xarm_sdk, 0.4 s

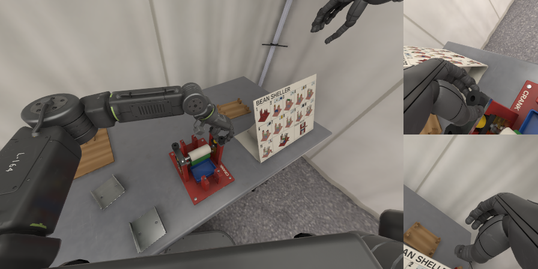R 531 -362 1226, 28 10 -96, 90 33 29, 35, tips 12 15 104, 18 63 105, 3 63 105, -11 64 102, -23 65 92. L 437 -111 930, 0 0 -100, -4 100 0, 18, tips 12 -23 104, 21 -54 105, 5 -54 104, -8 -36 47, -18 -35 43. Base. Camera 130 -10 1332, 64 -6 -77, -9 -100 0
right.set_servo_cartesian([531.3, -362.3, 1226.0, 162.9, 0.1, 110.2])
right.set_gripper_position(369)
right.move_thumb(12.4, 15.3, 104.4)
right.move_index(17.6, 63.0, 105.3)
right.move_middle(3.4, 62.8, 105.1)
right.move_ring(-10.6, 63.6, 102.5)
right.move_little(-23.2, 65.2, 91.9)
left.set_servo_cartesian([437.0, -111.1, 930.1, 179.9, -0.2, -177.9])
left.set_gripper_position(191)
left.move_thumb(12.2, -23.2, 104.1)
left.move_index(20.6, -54.3, 104.9)
left.move_middle(4.8, -53.6, 104.5)
left.move_ring(-8.4, -35.7, 47.2)
left.move_little(-18.3, -35.3, 42.8)
base.move(0.0, 0.0, 0.0)

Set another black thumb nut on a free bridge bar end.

right.set_servo_cartesian([531.3, -361.4, 1226.4, 163.0, 0.2, 110.2])
right.set_gripper_position(371)
right.move_thumb(12.0, 15.4, 104.5)
right.move_index(17.7, 62.5, 105.3)
right.move_middle(3.3, 62.9, 105.1)
right.move_ring(-10.5, 64.3, 102.5)
right.move_little(-23.1, 65.4, 91.9)
left.set_servo_cartesian([437.2, -110.0, 929.3, 179.8, -0.2, -177.9])
left.set_gripper_position(215)
left.move_thumb(12.2, -21.5, 104.2)
left.move_index(20.9, -56.0, 105.3)
left.move_middle(4.8, -55.1, 104.9)
left.move_ring(-8.8, -35.2, 46.8)
left.move_little(-18.0, -35.3, 42.8)
base.move(0.1, 0.1, 0.0)
